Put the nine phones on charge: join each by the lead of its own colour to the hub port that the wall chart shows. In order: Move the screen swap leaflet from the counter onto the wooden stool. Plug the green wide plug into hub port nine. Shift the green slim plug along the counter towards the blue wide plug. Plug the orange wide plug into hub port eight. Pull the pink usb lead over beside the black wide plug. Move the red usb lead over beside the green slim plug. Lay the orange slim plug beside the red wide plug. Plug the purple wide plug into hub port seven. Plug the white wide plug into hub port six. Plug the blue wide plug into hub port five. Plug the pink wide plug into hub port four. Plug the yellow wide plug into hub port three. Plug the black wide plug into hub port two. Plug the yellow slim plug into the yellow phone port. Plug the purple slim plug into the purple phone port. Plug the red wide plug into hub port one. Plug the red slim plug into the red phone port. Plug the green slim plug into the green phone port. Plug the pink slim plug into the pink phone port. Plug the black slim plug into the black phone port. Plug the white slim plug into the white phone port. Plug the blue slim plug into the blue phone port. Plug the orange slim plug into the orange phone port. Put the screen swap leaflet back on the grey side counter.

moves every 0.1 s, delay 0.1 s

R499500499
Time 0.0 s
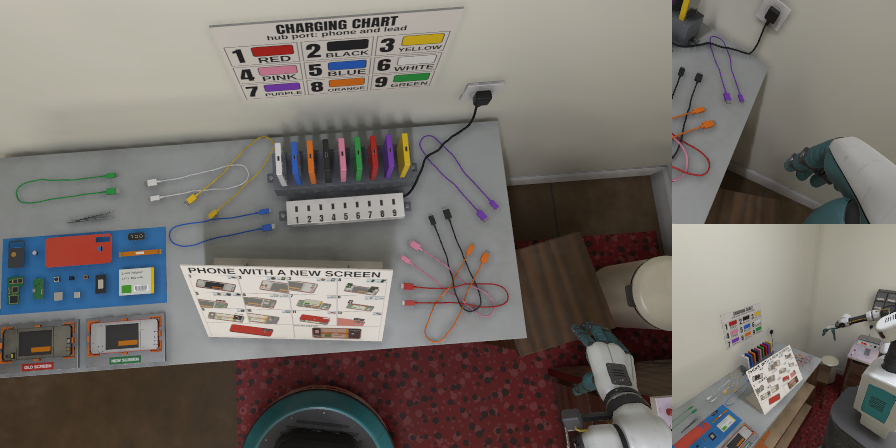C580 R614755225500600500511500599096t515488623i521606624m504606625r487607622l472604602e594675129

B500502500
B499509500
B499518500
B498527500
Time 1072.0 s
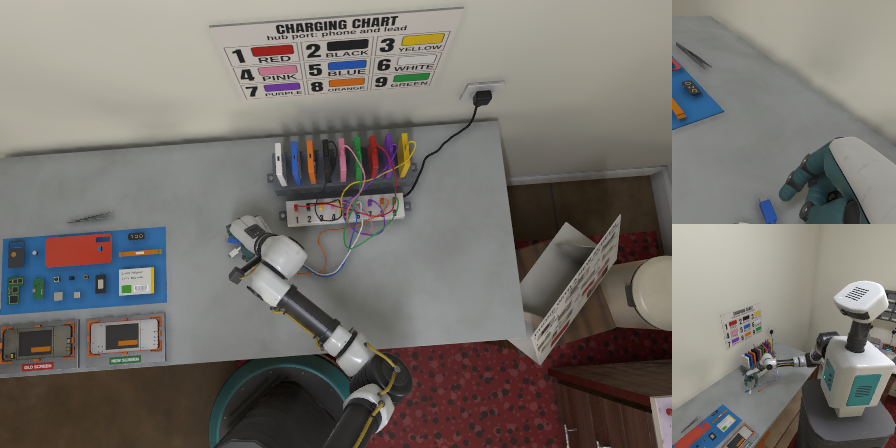C580 R439804289467593483447497585026t515517624i515573625m507544575r490541566l479539560e519758213

Rt500509500i500495500
Rt500501499i500496499
Rt501506498i501488497m500500498r500500498l500500498
Rt500501500i500498500m500499500r500499500l500499500
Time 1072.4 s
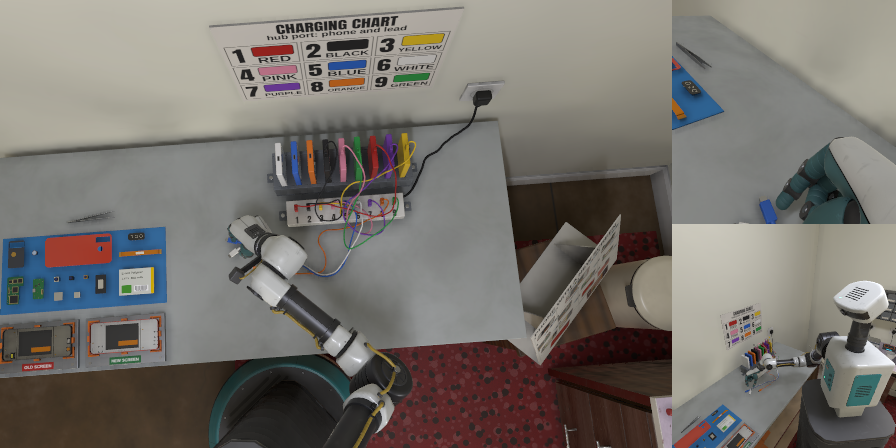C580 R439804289467593483447497585013t515526624i515565625m507544575r490541566l479539560e519758213

Rt501509499i501494499m500499498r500500499l500500499
Rt501514497i502490497m500500497r500500497l500500498
Rt500499500i500502500m499500501r500500501l500500501
R499502499t499495502i498508502
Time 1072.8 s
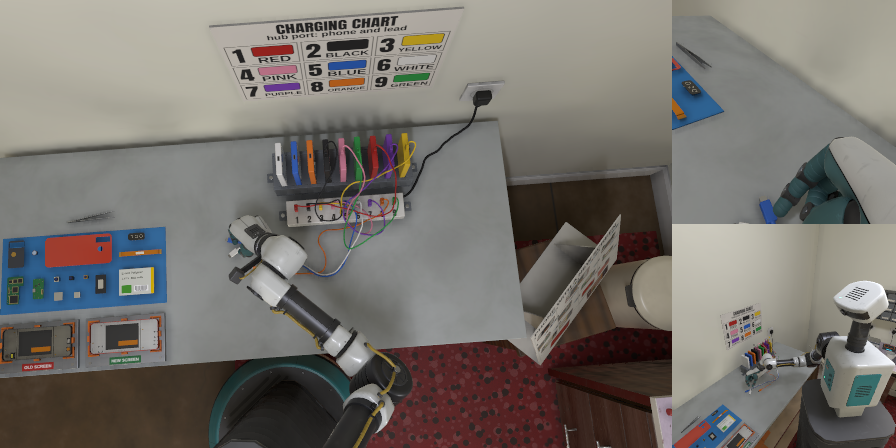C580 R439804289467593483447497585001t516534623i517556623m507543572r490540564l479539558e519758213

R497506498501499500500i498510503m500500502r500500502
R496509497
R496510498500499501500
R497508498500499501500
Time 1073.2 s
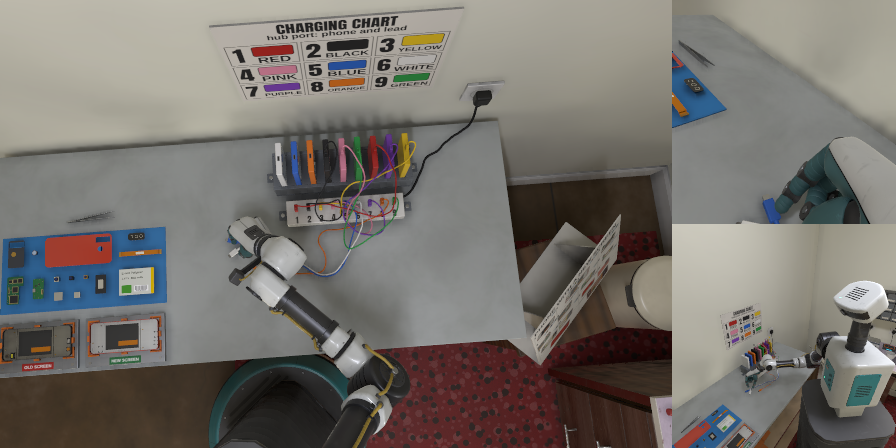C580 R439806288467593483446496584009t515529625i515563625m506544574r490540566l478539560e517759212

hold
hold
hold
R497507499500500499500
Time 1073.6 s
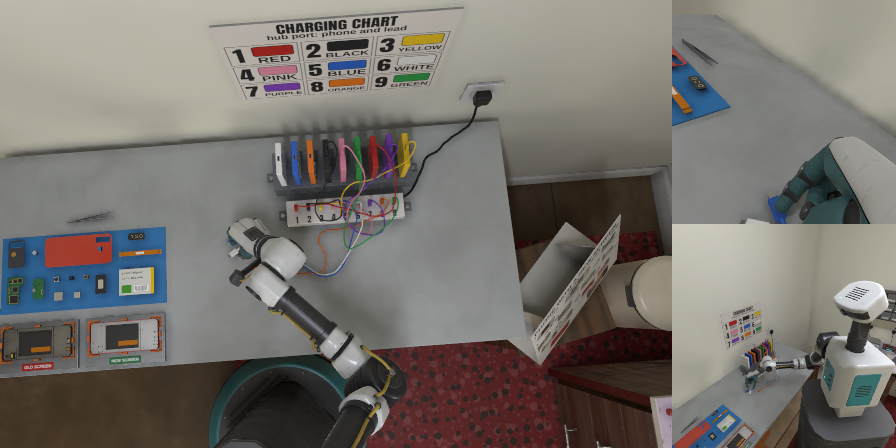C580 R438807288466593483446496584010t515529625i515563625m507544574r490540566l478539560e516760212

R495512498
R495513497
R496511497
R496509498
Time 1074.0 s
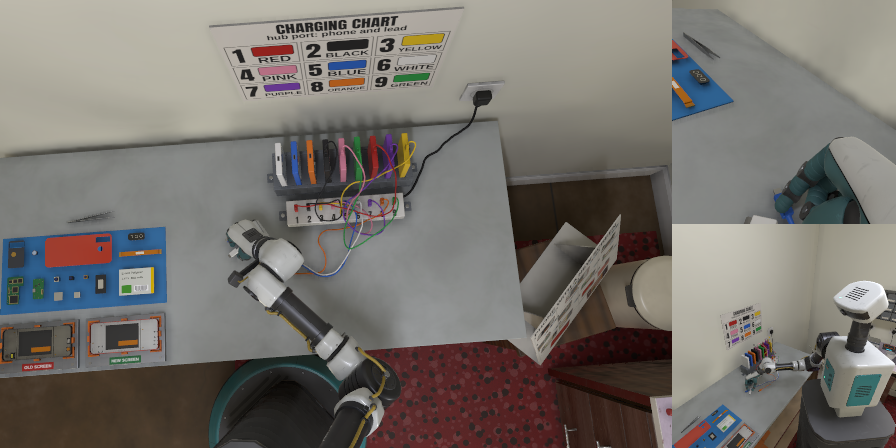C580 R437811288467593482446497584010t515529625i515563625m507544574r490540566l478539560e513762210

R497508498
R498505499
hold
hold
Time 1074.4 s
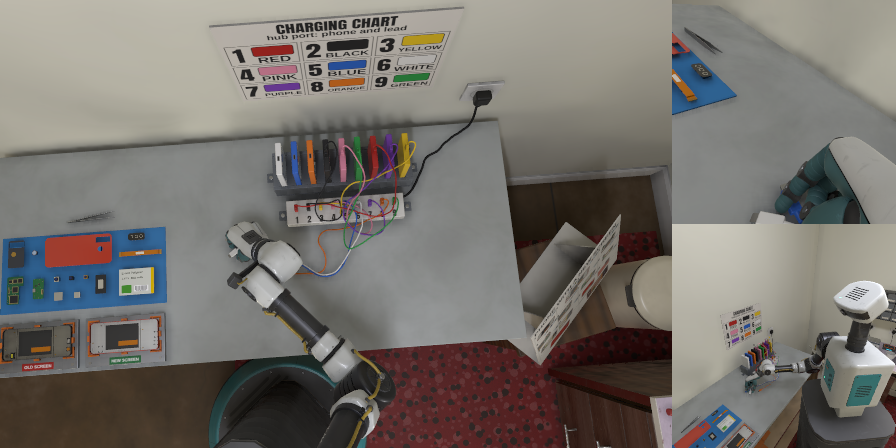C580 R436814287467593483446496584010t515529625i515563625m507544574r490540566l478539560e511764209

Rt500507500i500495500
hold
Rt500507500i501494500
Rt500507499i501494500
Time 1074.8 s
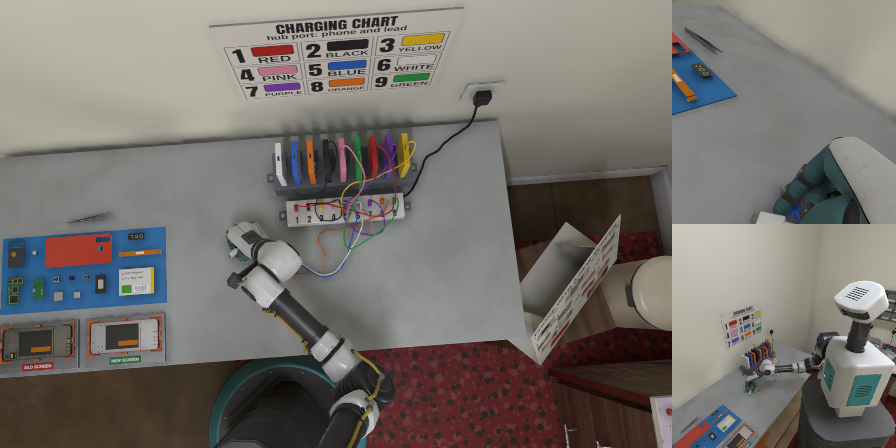C580 R436814287467593482446497584003t515533625i516560626m507543574r490540566l478539560e511764209

Rt500506498i501495498
Rt501514495i502487495m500500498r500500498l501501498
Rt502521492i504480491m500500497r500500497
Rt501514495i502488495m500500497r500500497l501500497
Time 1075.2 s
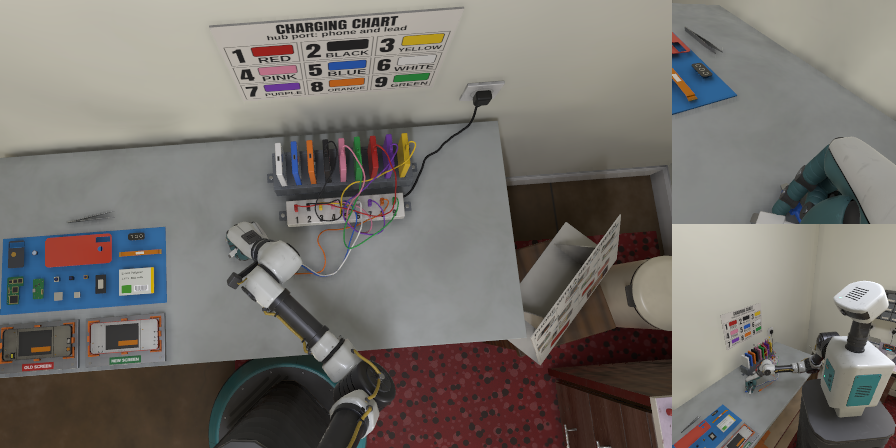C580 R436814287467593482446497584000t515535625i516558625m507544573r490540565l479539559e511764209

Rt500510497i500490497m500500497r500500497l501500497
Rt501510497i498490496m500500497r500500497
Rt502510497m500500497r500500497l500500498
Rm500500497r500500497l500500498
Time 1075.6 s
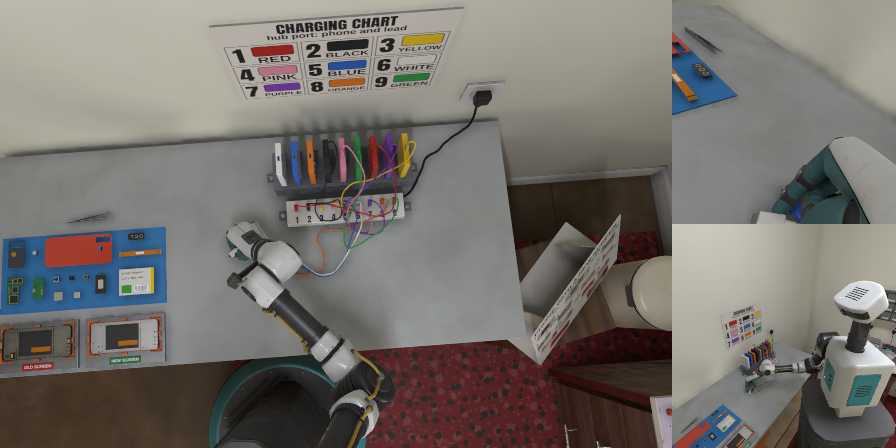C580 R436814287467593482446497584000t515536624i516558625m507544569r490540561l479539555e511764209

hold
Rm500500497r500501497l500501498
hold
Rm500500497l500501498
R499497499
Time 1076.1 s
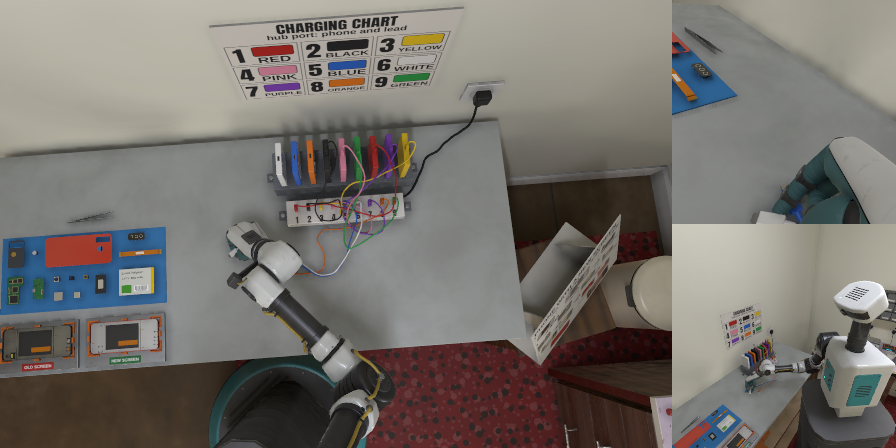C580 R436814287467593482446497584000t515536624i516558625m507544565r491541557l479540553e511764209

R499493499m500501498r499501499l500501499
R500490500
R500489500
R499486500r500502499
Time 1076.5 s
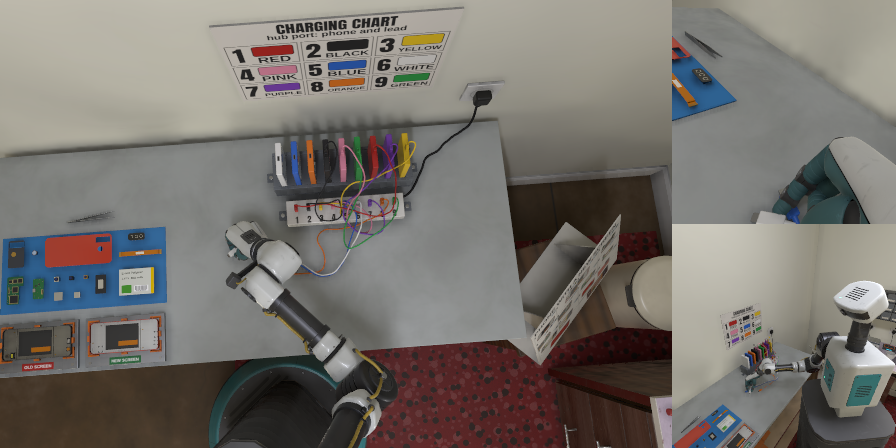C580 R436810287467593483446496584001t515536624i516558625m507545563r490542556l478541551e513762210

R499486499
R499491499
hold
hold
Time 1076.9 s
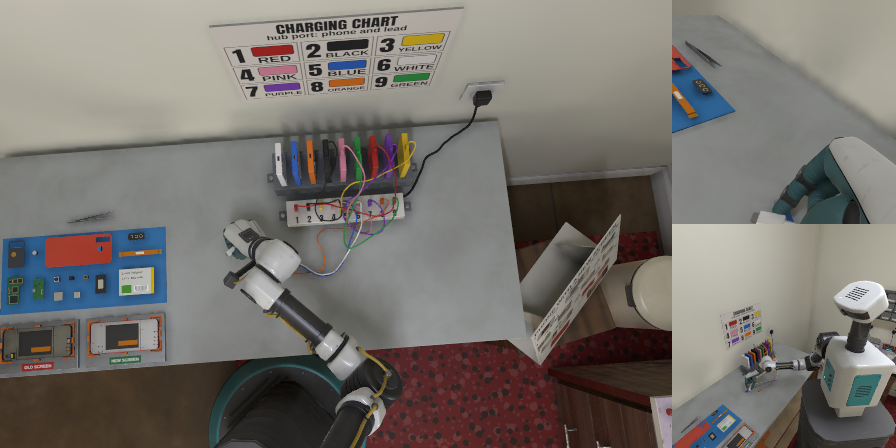C580 R436806287467593483446497584001t515536624i516558625m507545563r490543556l478541551e514761211

R500495503505501498500
R501488506511503496500
R503479510516505492500
R505472514520508488500t501511496i502489496
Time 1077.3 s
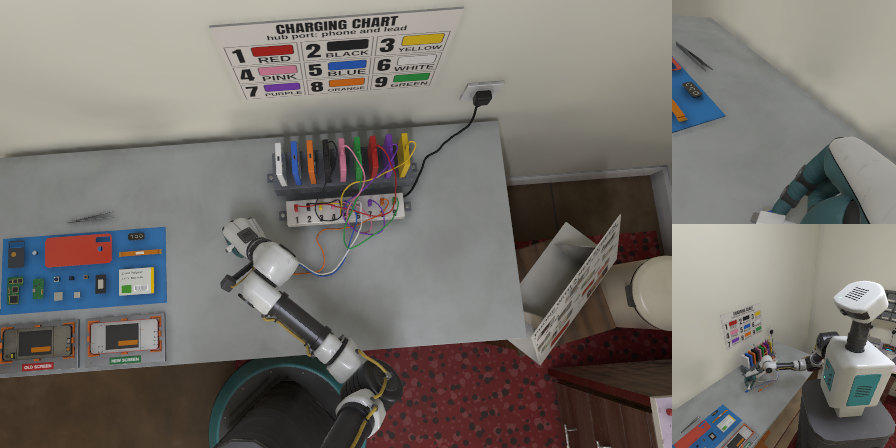C580 R437803289471595493448490585001t516536624i516558625m507545563r490543556l478541551e514762210

R507464518521511482500
R509459520519515477500t501514495i502486495
R512455521517518474500t502516494i502485494
R514456519514519474500t502518493i503483493
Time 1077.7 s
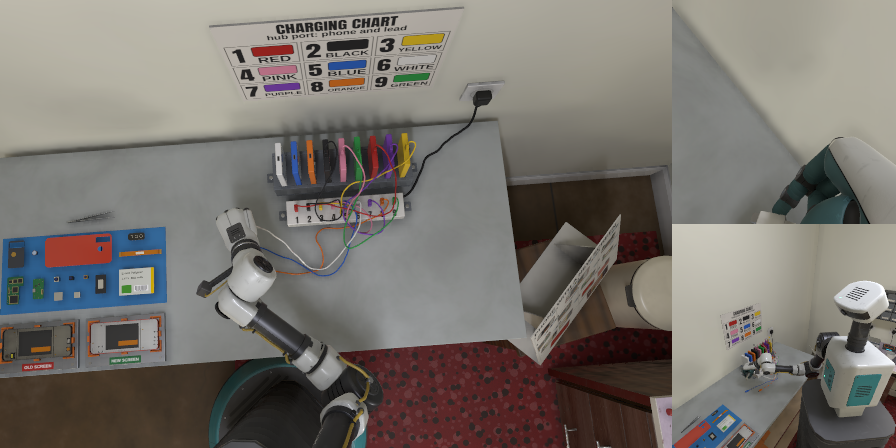C580 R441787298499597523459479589001t515536624i516558625m507545563r490543556l478541551e505767207

R515456518513519473500t503520493i504480492
R515456518512519472500t503522492i504478491
R515459519510520472500
R516464522509519473500
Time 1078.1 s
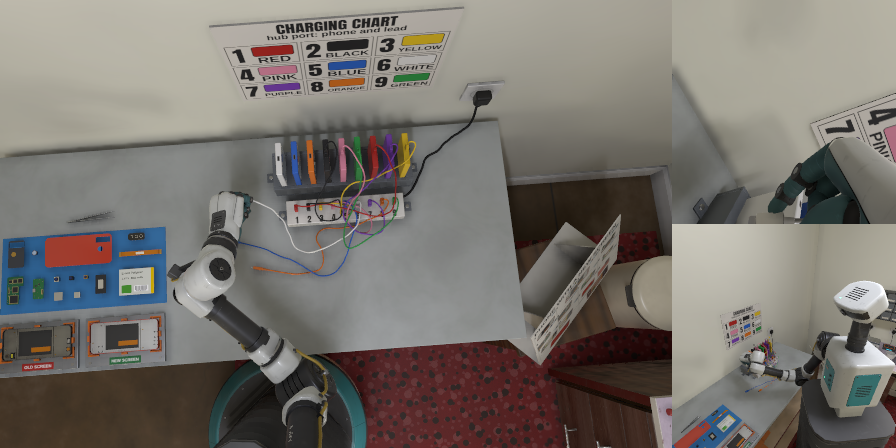C580 R450768307542584534475475594000t514537624i519557626m507545563r490543556l478541551e482769211

R519477528507515478500t506522491i502478490
R523492535505510484500
R526502540502505492500t505519493i503482492
R524508540499502497500t502517494i503484494l500501499
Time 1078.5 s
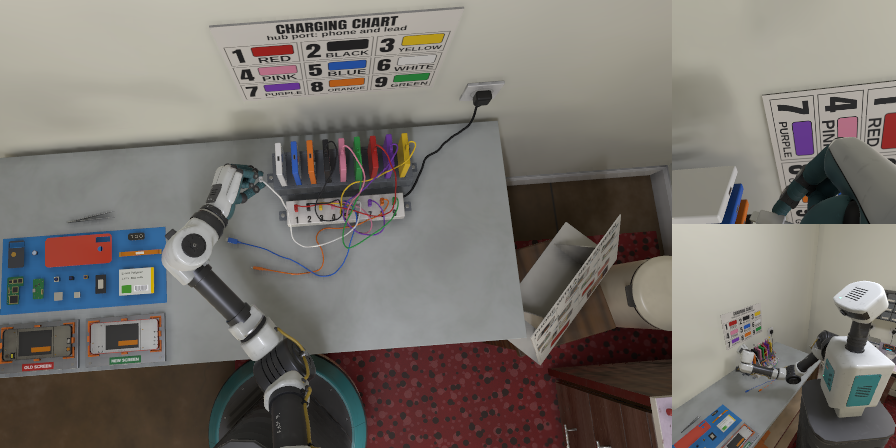C580 R460759320570565529487473595000t517536624i516557625m507545563r490543556l478541551e472763221

R514513532491500499500t501519493i503482492
R504517523484500499500t501521492i502479491
R498515515484499499500t502522491i504478490
R498511510488499499500
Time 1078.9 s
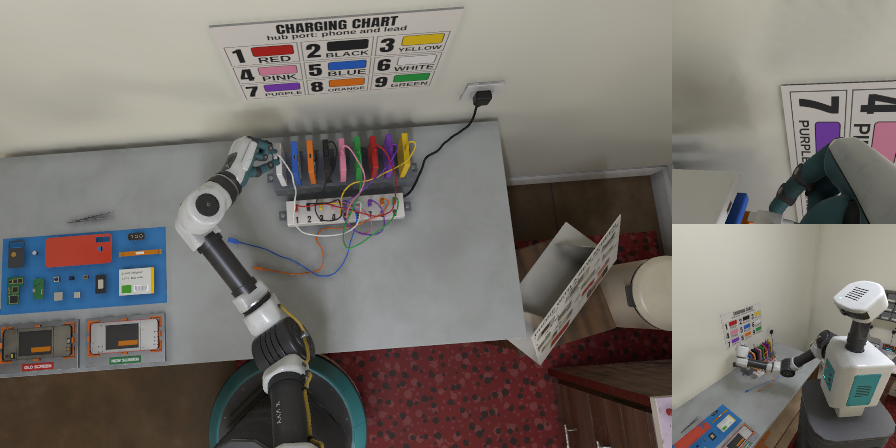C580 R465765332572568518487488598000t515537624i525556625m507545563r490543556l478542550e472755231

R499506505494500500500t507517493i494481491
R499502501t510511497i499488496
Rt508510497i500491497
Rt504511497
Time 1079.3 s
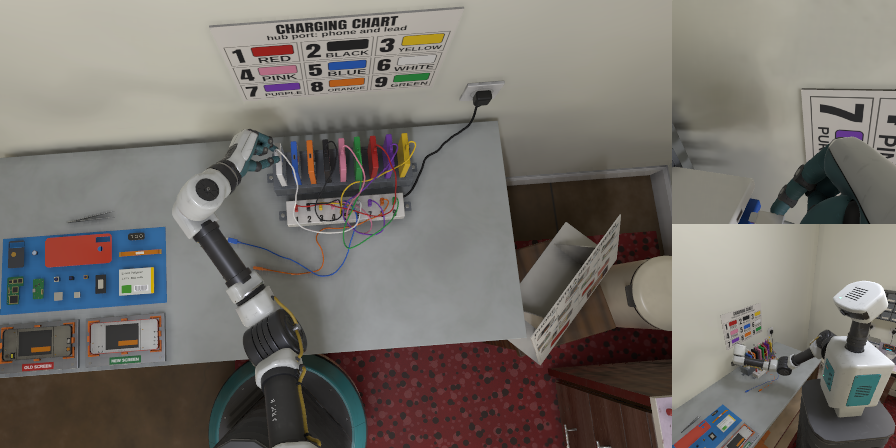C580 R465767334572568512487496599001t518535624i517558626m507545563r490543556l478542550e468751235

Rt500511497
Rt498510497
hold
hold
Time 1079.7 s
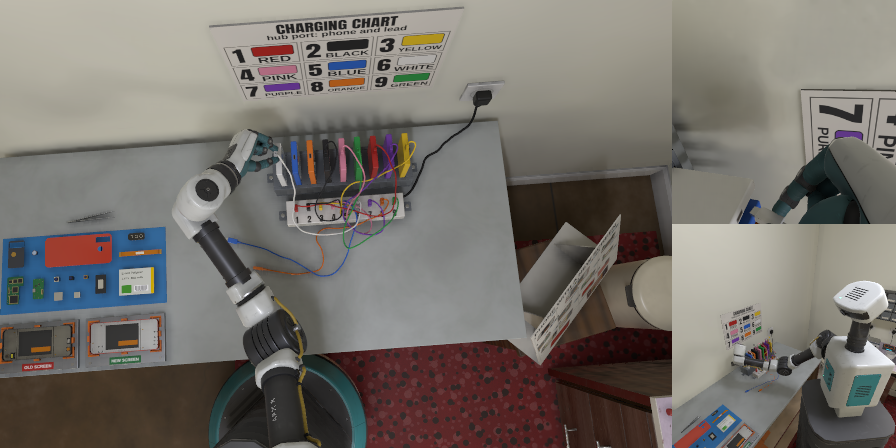C580 R465767334572569512487496599001t519535625i516558626m507545563r490543556l478542550e468751235

R501502499495498497500
R501504500490496494500t500516495i503485494r500500501l501499501
R501503500488495493500t500519493i503481492
R501503499490495494500t500520493i504480492
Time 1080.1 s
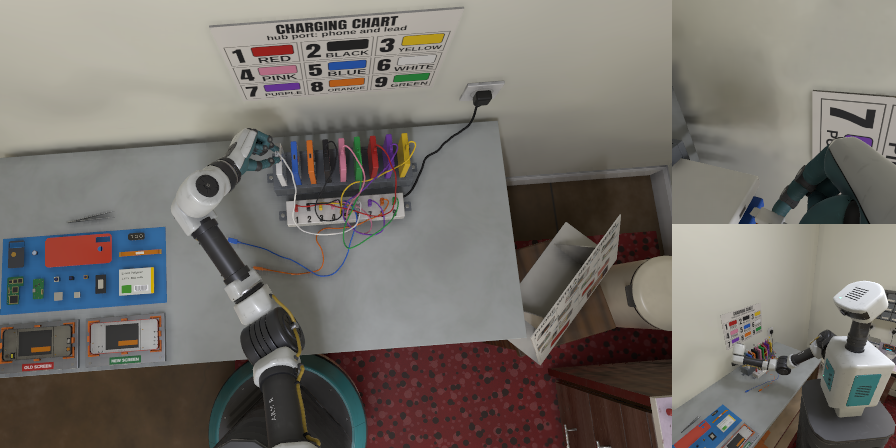C580 R466768334575566509484506598001t518536625i516558625m507545563r490543556l478542551e467750236

R501502499494497497500r500500499
hold
Ri498480491
Rt506519493i496480491
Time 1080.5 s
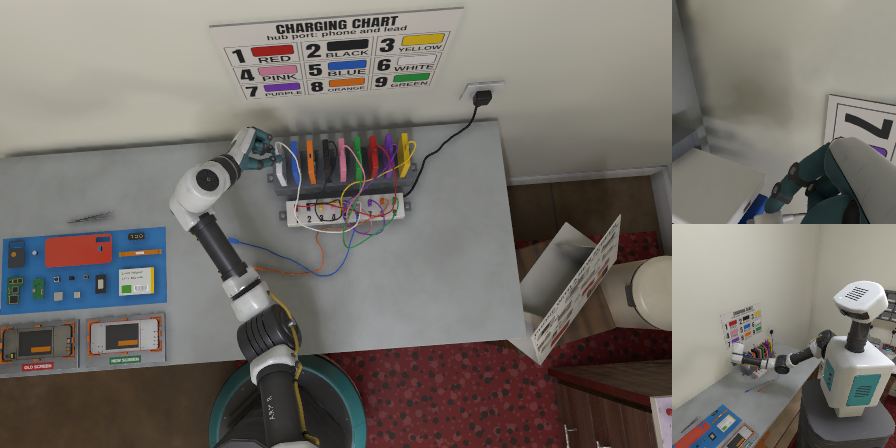C580 R466768334577563506480514597000t513537624i524556626m507545563r490543556l478541551e466748237

Rt509518493i495480490
Rt511518493
Rt512520492i500481491
Rt508522492i502482492
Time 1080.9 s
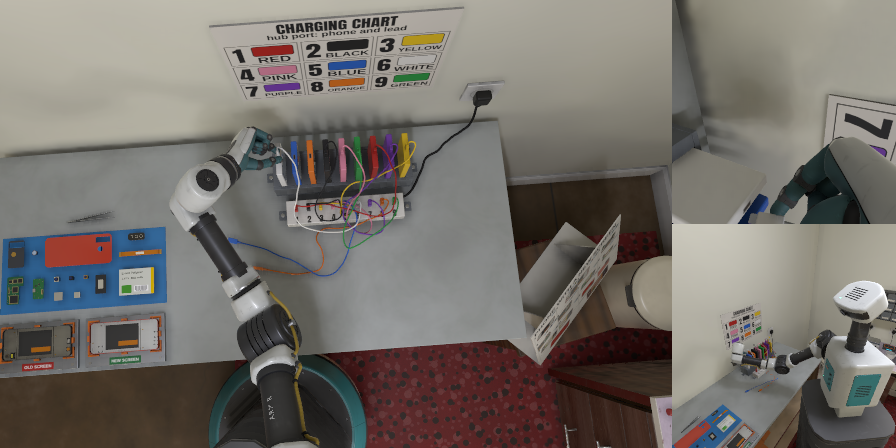C580 R466768334577563506480514597001t517535625i517556625m507545563r490543556l478541551e466748237

Rt503522492i502483493
Rt499521492
hold
hold
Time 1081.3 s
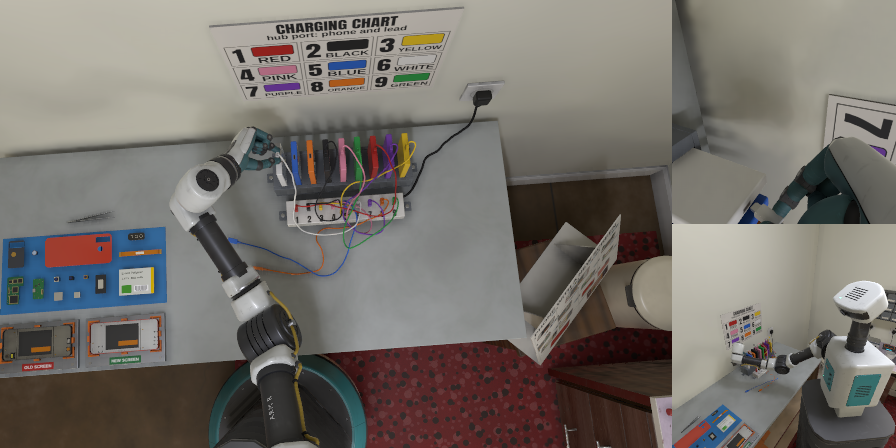C580 R466768334577563507480514597000t521536625i516557625m507545563r490543556l478541551e466748237

Rt498520493i504481492
R500499498
hold
Rt500520492i499479490
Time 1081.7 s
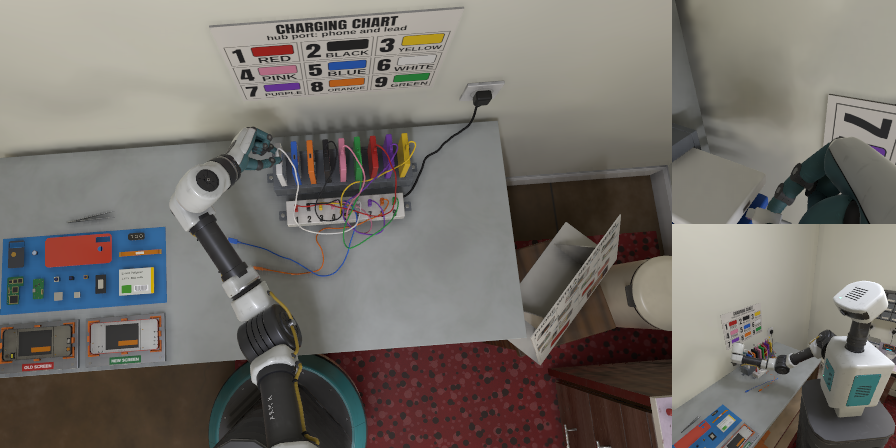C580 R466768334577563507480514597000t517536625i522557626m507545563r490543556l478541551e466748237

Rt504520492
hold
Rt507521492i502481492
hold
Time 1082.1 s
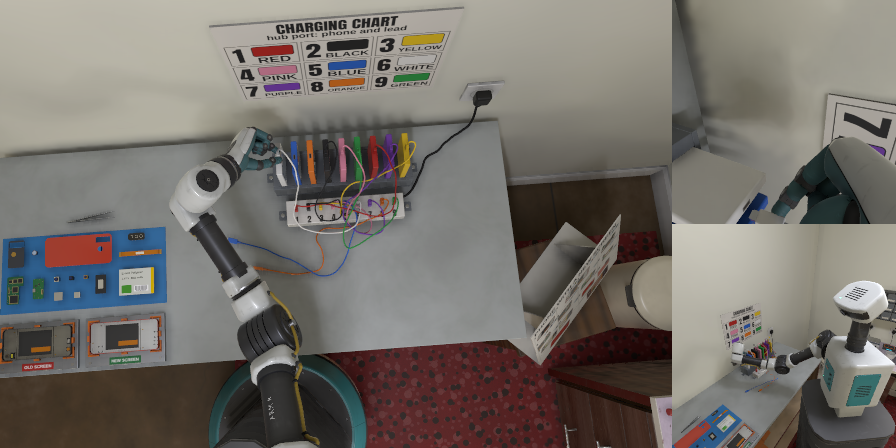C580 R466768334577563507480514597001t517535625i516557625m507545563r490543556l478541551e466748237

hold
Rt500521492i503482493
hold
hold
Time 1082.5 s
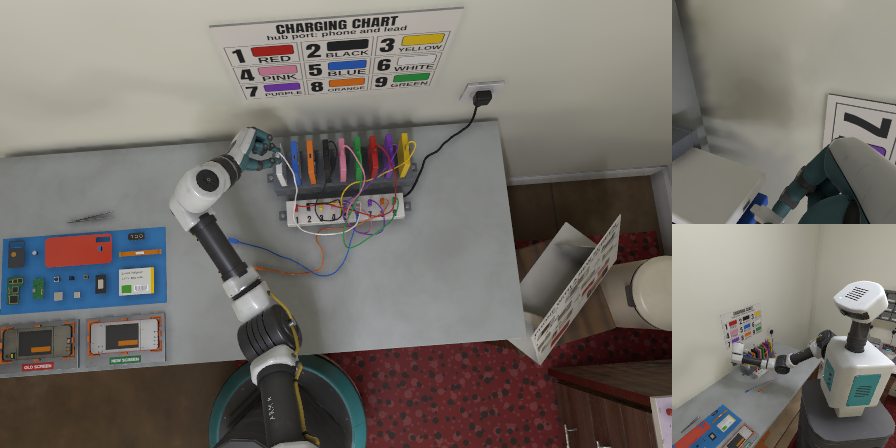C580 R466768334577563507480514597000t520536625i516557625m507545563r490543556l478541551e466748237

hold
Rt500520493i504480492
Rt499517494i503483493
Rt498515495i502484494
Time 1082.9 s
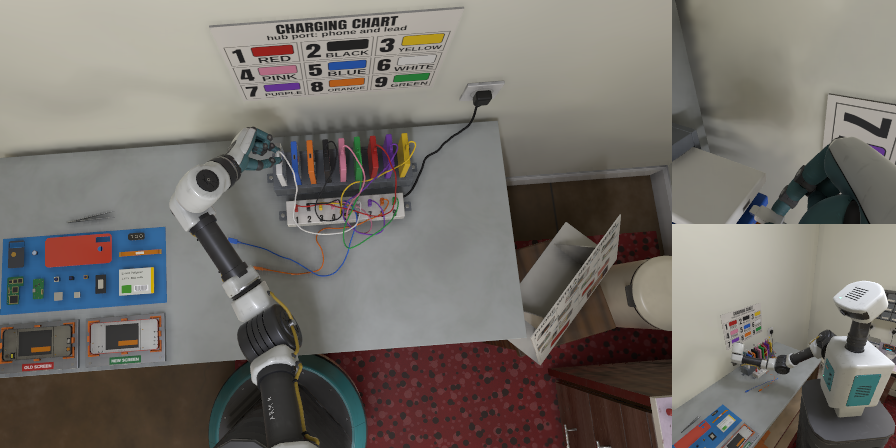C580 R466768334577563507480514597000t519536625i519558626m507545563r490543556l478541551e466748237

Rt500513496
Ri502486495
Rt501512496i502487495
Ri502488496
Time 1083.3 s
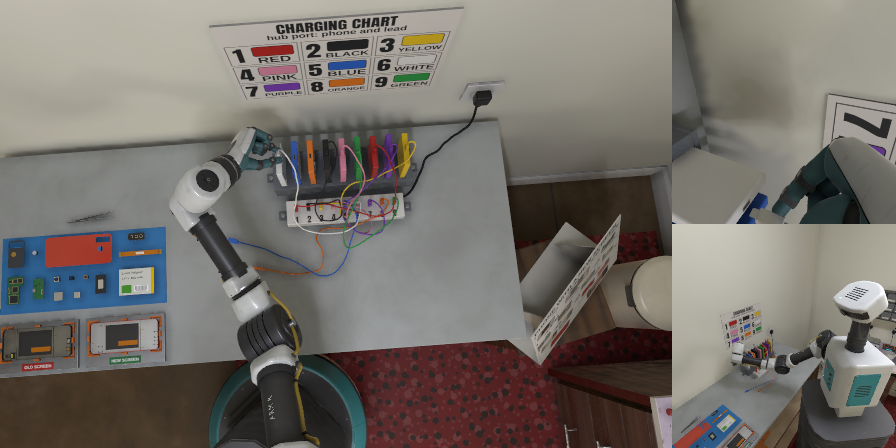C580 R466768334577563507480514597001t517535625i516558626m507545563r490543556l478541551e466748237

hold
Rt501512496i502489496
hold
R499501499501500500500t501511497
R499502499504499498500
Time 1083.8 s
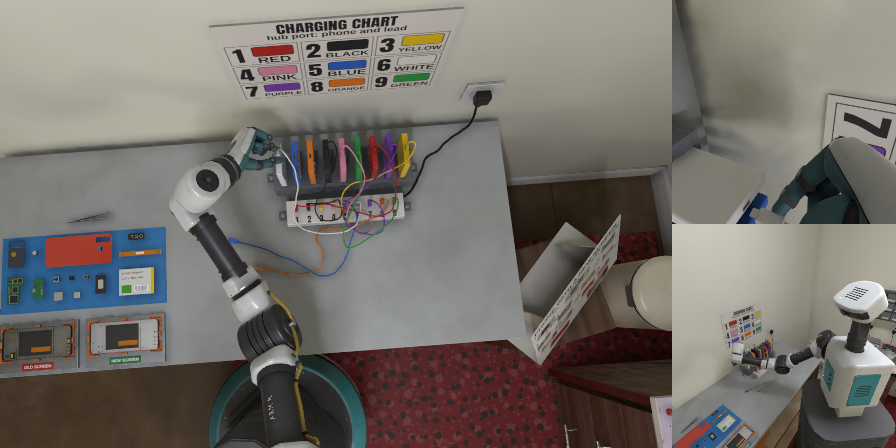C580 R466768334577563507480514597001t517535625i516558626m507545563r490543556l478541551e466748237

R499503499508498496500
R499503498509498496500
R500503498508498497500
R500502499505499498500
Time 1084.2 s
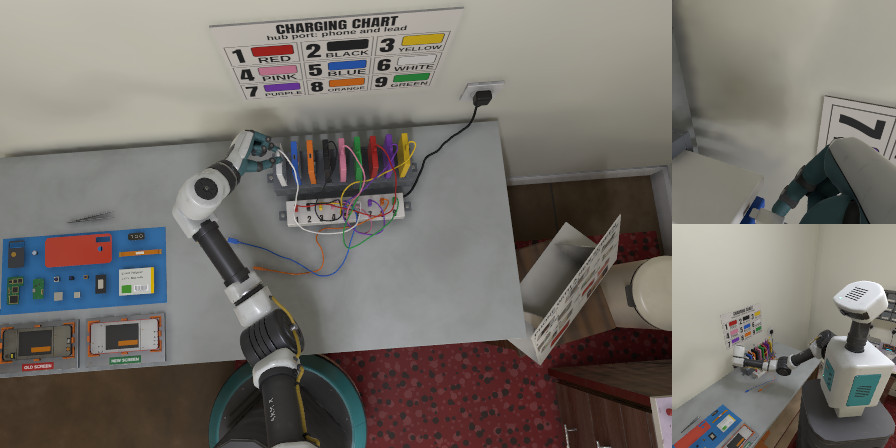C580 R466769334580559515479505598001t517535625i516558625m507545563r490543556l478541551e468752234

hold
R499500499
hold
Rt500511496
hold
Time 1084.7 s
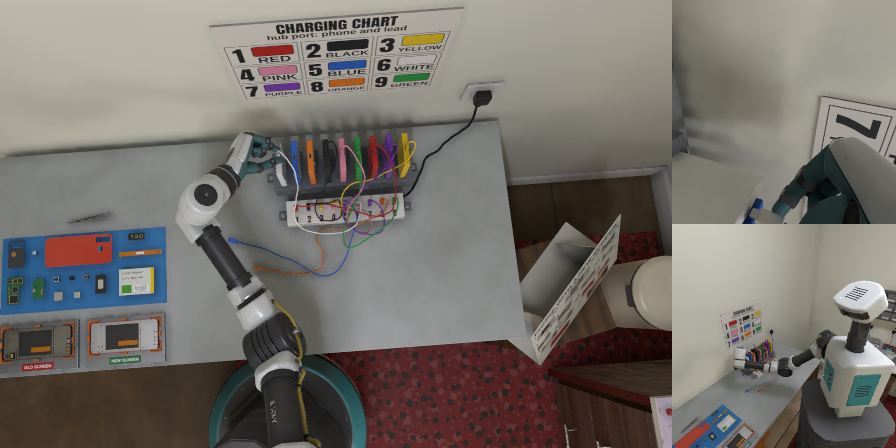C580 R466769334580557517478502598001t517535625i516558625m507545563r490543556l478541551e468753233

hold
R500501499
R500502499
R500502499
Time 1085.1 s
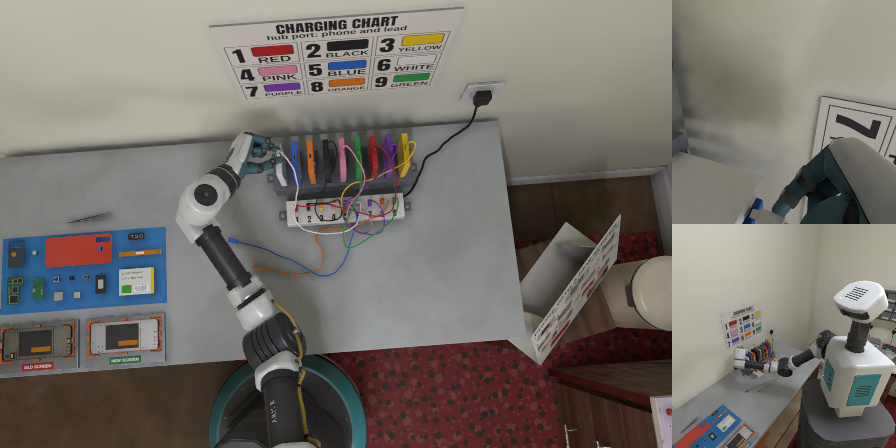C580 R466769334580557517478502598001t516535625i516558625m507545563r490543556l478541551e468753233

R500502499
hold
R500502498
hold
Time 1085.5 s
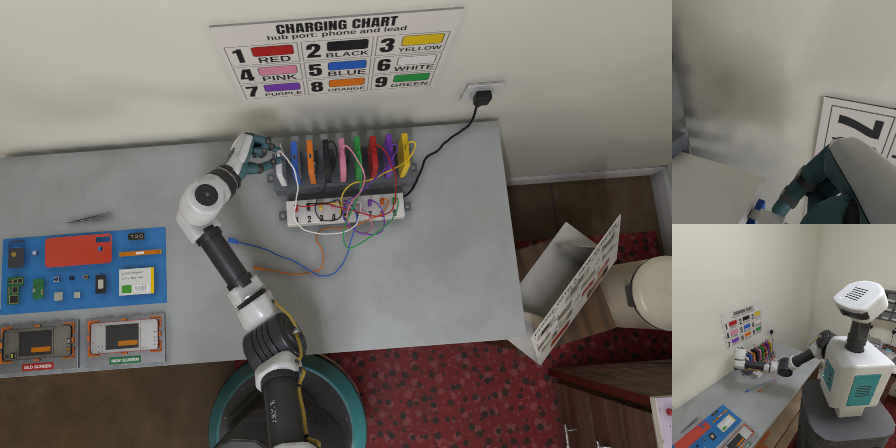C580 R466770334580557517478502598001t516535625i516558625m507545563r490543556l478541551e468753233

R499501499
R499502499
hold
hold
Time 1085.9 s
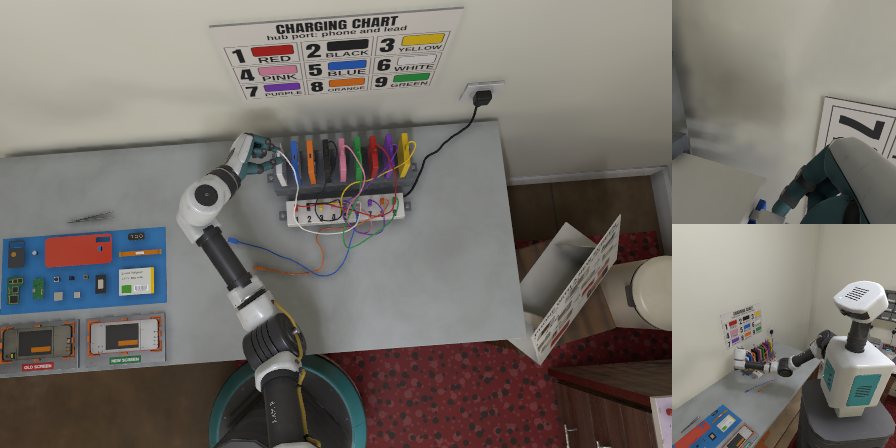C580 R466770334580557517478502598001t516535624i516558625m507545563r490543556l478541551e468753233

Rt502513496i502487495
Rt502516495i502485494
Rt502518494i503483493
Rt503521492i504480491
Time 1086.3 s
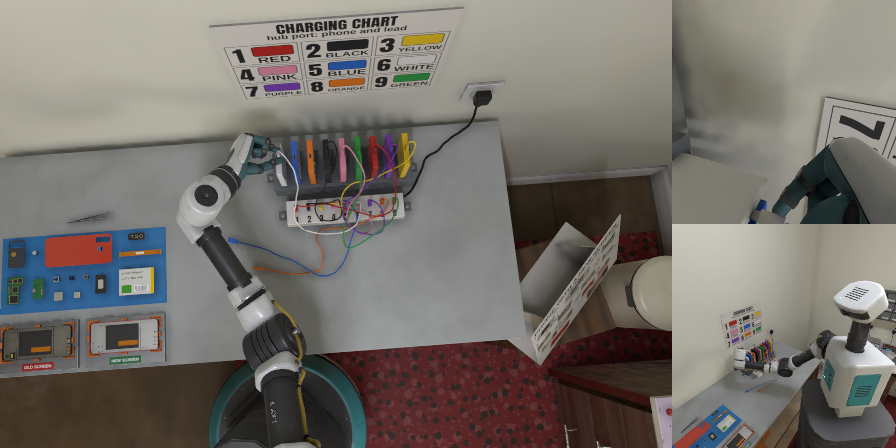C580 R466770334580557517478502598001t515535624i516557625m507545563r490543556l478541551e468753233

R500502499501500500500t503523491i504478490
hold
R500503498501500500500
R500503498501501501500
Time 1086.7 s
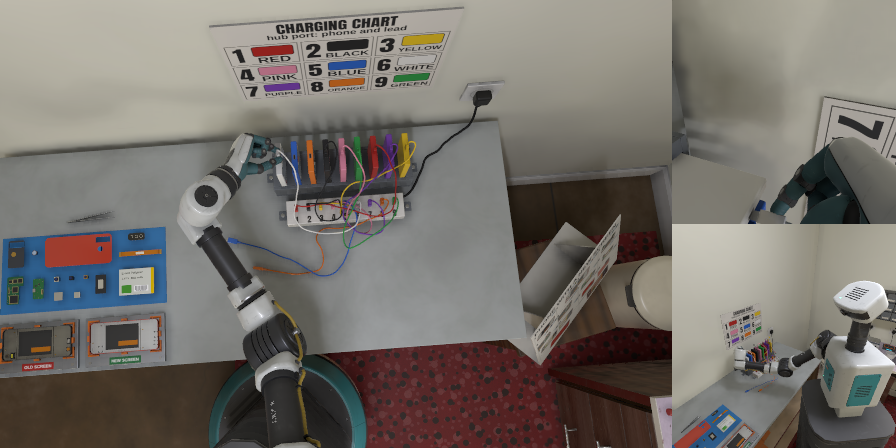C580 R466770334580557517478501598000t515536624i518557625m507545563r490543556l478541551e468753233

R500504498501503501500
R500504499501503500500
R500504499501502500500
Rt505523491
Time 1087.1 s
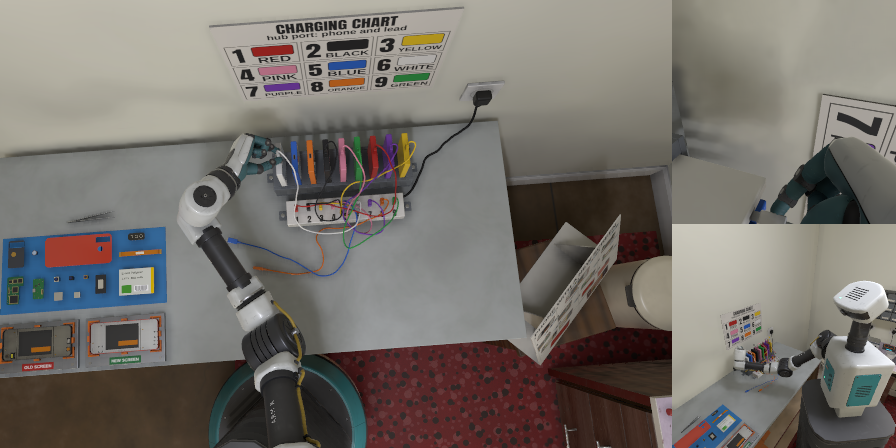C580 R466770334581557516481499598000t515536624i518557625m507545563r490543556l478541551e467753233

R501504498
hold
R501504498500499500500
hold
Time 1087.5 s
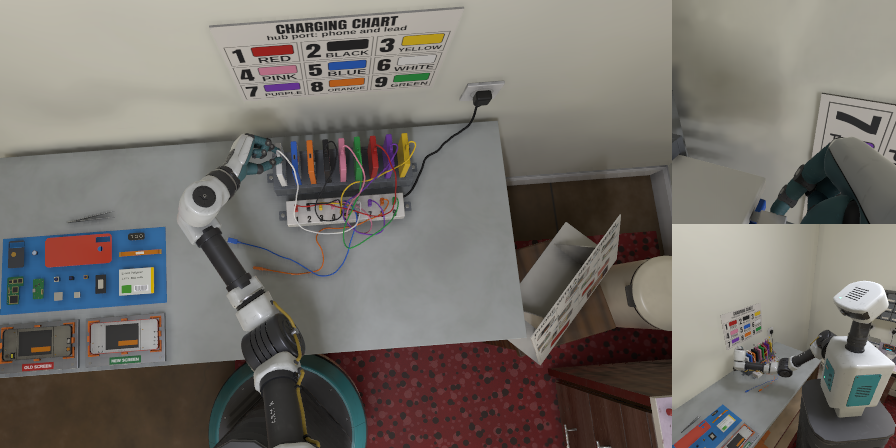C580 R466770334581557516481498598000t515536624i518557625m507545563r490543556l478541551e467753233

hold
Rt506523491
hold
R499502499
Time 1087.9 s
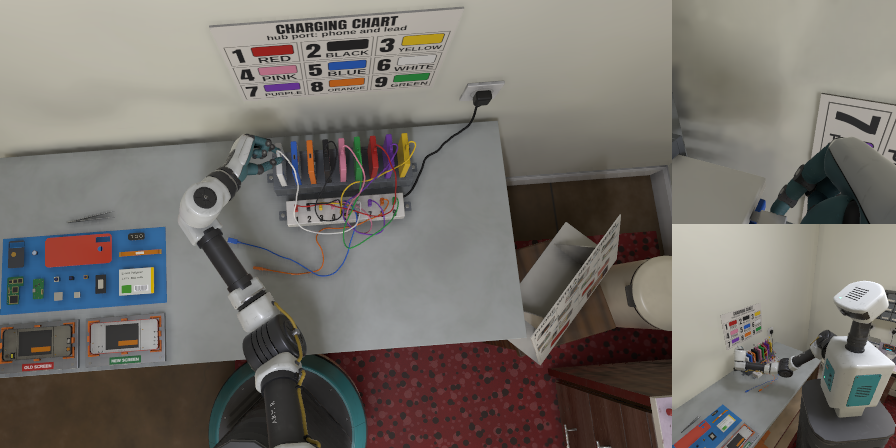C580 R466770334581557517481498598000t515536624i518557625m507545563r490543556l478541551e468753233

R499500499
R499500499497497500500
R500500499495494499500
hold
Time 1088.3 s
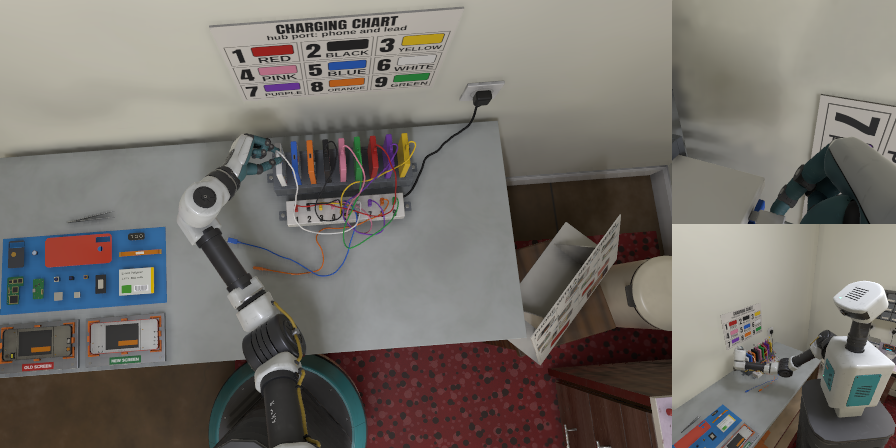C580 R466770334580557517479499598000t516535624i518557625m507545563r490543556l478541551e468753233

R500501498t505517495i501485494l500501499
R499502499t503511497i500490497
R499502499t502512496i500489496
Rt503515495i502487495
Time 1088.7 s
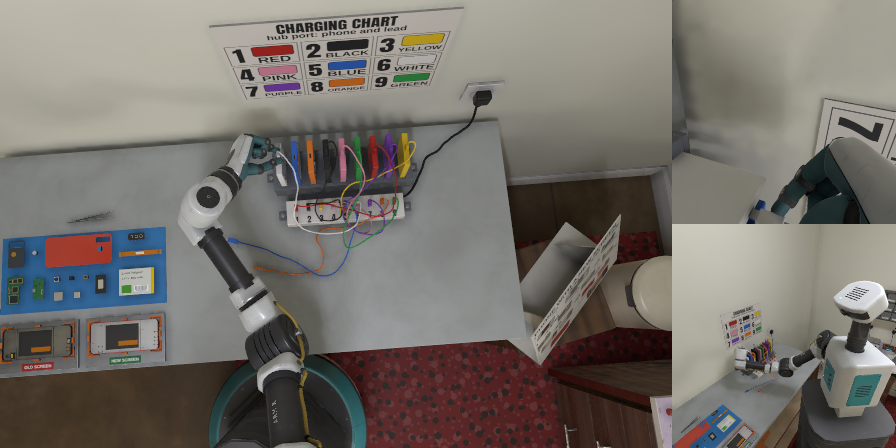C580 R466770334580557519475502597001t517535625i517557625m507545563r490543556l478542551e469754233

R500503499t503517494i502485494
R500503499t504520493i503483493
R500504499499499500500t504522492i503481492
R500504499t505524491i504479491
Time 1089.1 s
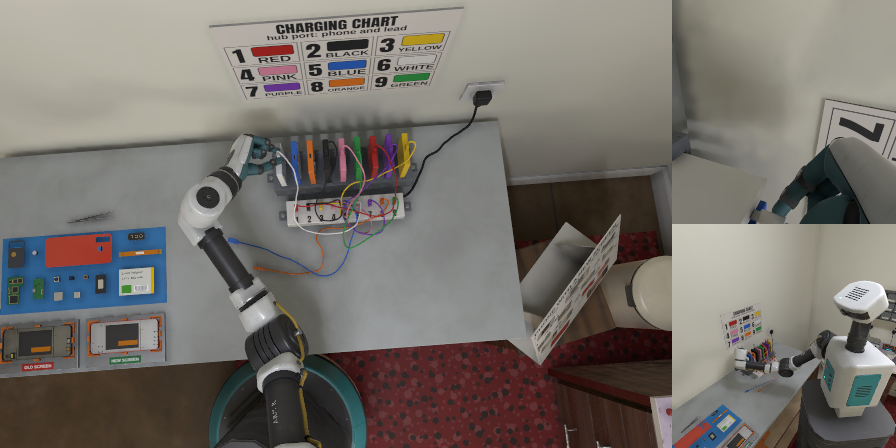C580 R466770334580557519475502597001t516535625i516557625m507545563r490543555l478542550e469754233

R500505499
hold
hold
hold
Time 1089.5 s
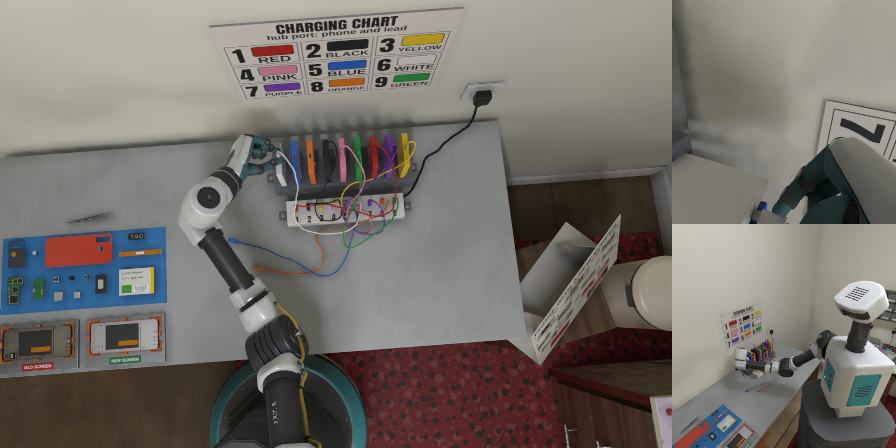C580 R466770334580557519475503597000t516536625i516557625m507545563r490543555l478542550e469754233

R500502499
R499500499500500500500
R499499499
R498500499
hold
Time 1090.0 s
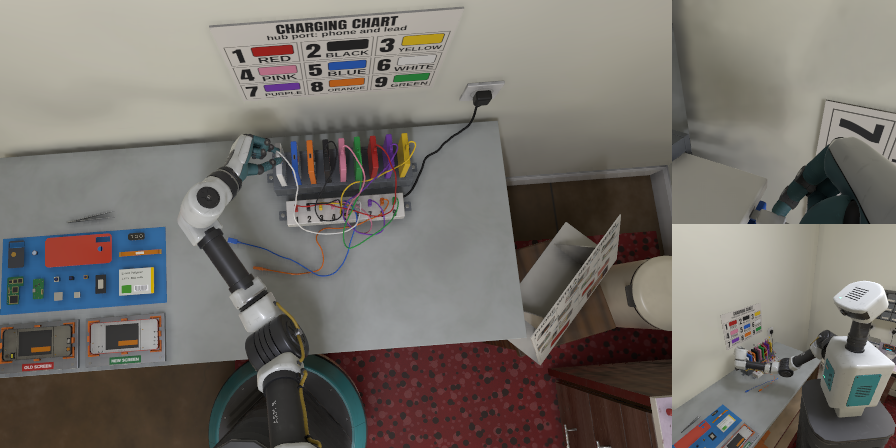C580 R466770334580557519475503597000t517536625i516557625m507545563r490543555l478542550e469754233

Rt502517494i503485494
R499501499t502514495i502487495
R499502499t501511497i501490497
hold
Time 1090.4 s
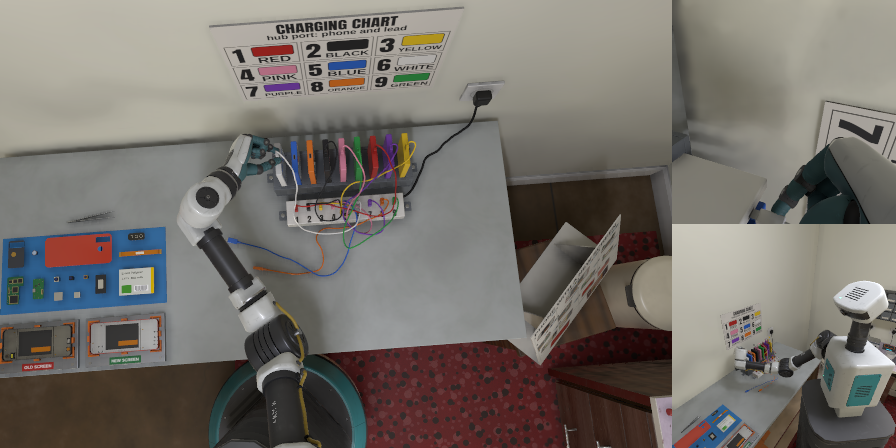C580 R465770334580557519475503597001t517536625i517558625m507545563r490543555l478542550e469754233

R500502499t502513496i502487496
R501503499t503516495i503485494
R501504499t503518494i503483493
Rt504520492i504481491
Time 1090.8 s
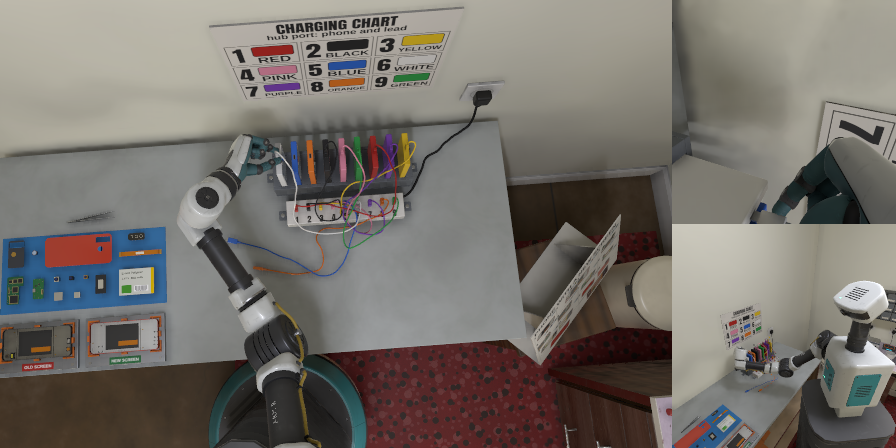C580 R465770334580557519475503597001t516535625i516558626m507545563r490543555l478542550e469754232

R500505499t505522491i504479491
Rt505523491i503478490
hold
hold
